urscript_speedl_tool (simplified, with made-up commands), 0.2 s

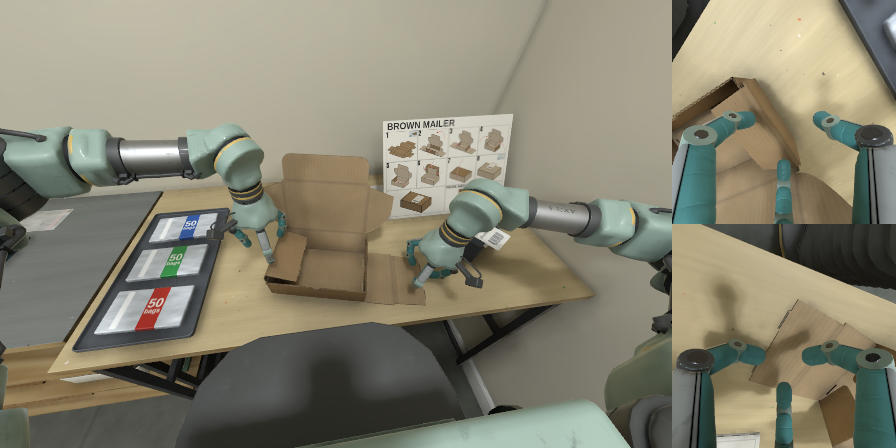R 209 494 303, -19 98 1, -98 -19 9, 44, tips 0 -30 133, 26 15 132, -26 15 132. L -170 423 344, 0 100 0, -100 0 10, 74, tips 0 45 147, 38 -22 147, -39 -23 147. Base. Camera 527, 0 72 70, 100 0 0

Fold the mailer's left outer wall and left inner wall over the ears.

right: speedl(in_tool([0.002, -0.001, 0.003, 0.00, 0.00, 0.00]), a=5)
right: rq_move(175)
right: set_thumb([0.000, 0.000, 0.000])
right: set_index([0.000, 0.000, 0.000])
right: set_middle([0.000, 0.000, 0.000])
left: speedl(in_tool([0.000, 0.000, 0.000, 0.00, 0.00, 0.00]), a=5)
left: rq_move(124)
left: set_thumb([0.000, 0.023, -0.002])
left: set_index([-0.021, 0.013, 0.000])
left: set_middle([0.019, 0.012, 0.000])
set_base([0.000, 0.000, 0.00])
